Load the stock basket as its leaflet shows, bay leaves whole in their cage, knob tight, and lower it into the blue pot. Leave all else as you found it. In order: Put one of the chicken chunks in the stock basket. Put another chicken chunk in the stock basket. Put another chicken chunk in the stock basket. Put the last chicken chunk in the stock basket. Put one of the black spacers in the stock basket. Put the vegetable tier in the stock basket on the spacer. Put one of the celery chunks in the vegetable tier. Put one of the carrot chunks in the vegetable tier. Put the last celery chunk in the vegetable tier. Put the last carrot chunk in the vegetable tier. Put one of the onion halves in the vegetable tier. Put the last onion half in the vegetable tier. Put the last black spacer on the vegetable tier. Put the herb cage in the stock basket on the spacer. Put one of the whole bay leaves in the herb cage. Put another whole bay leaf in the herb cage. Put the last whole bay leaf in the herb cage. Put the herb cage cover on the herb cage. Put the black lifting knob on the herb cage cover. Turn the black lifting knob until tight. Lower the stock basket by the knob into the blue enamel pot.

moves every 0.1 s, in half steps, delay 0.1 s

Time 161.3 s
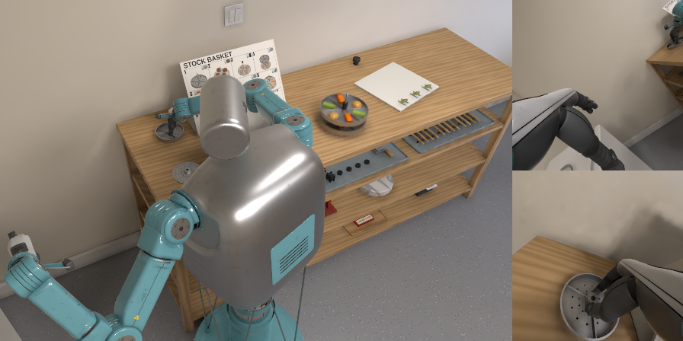C545 R421816625474597497489500599006t515531624i516562625m507544572e506747593 L362758427480594528555534424096t515512623i521394624m504394625e422778386

Rt503525490i503475489m500500497
R500492500t503517494i501482493m500500497
R500466500t503512496i502487496m500500497e505476506
R498438494500496500500i502487496m500500497e509462511
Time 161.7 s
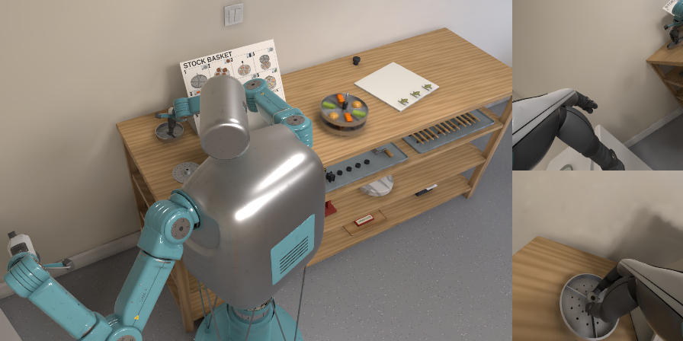C545 R421814625474597497489500599006t515531624i515561625m507544569e506746593 L362758427480594528555534424096t515512623i521394624m504394625e422778386

R484420469500480500500m500500497e512456511
R471418443500464500500t502516495i502484494m500500497e511456509
R461420425500454500500t502519494i503481493m500500497
R456426414499448498500t503522492i504478491
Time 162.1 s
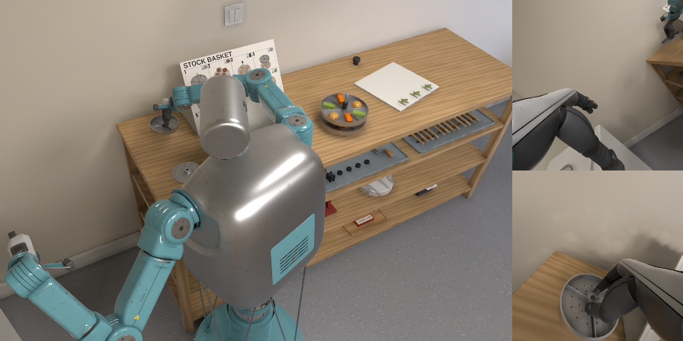C545 R417798616475597493471500596007t515531624i515562625m507544565e509738595 L362758427480594528555534424096t515512623i521394624m504394625e423778386

R454428408499444498500t503525491i505476490m500501498
R454430408500444500500t503527489i505473488
R454430408498444501500t503529489i505472488e479466492
R454432408500444500500e473466487
